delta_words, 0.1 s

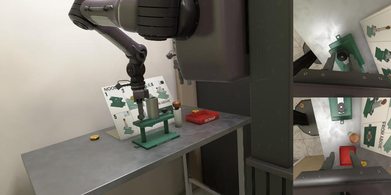R 182 173 1143, 0 100 0, -58 0 82, 44. L -55 275 985, 0 100 0, -4 0 100, 39. Base. Camera 421, -2 20 98, 99 11 0

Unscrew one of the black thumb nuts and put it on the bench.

R right 0 L away 1 cw 29
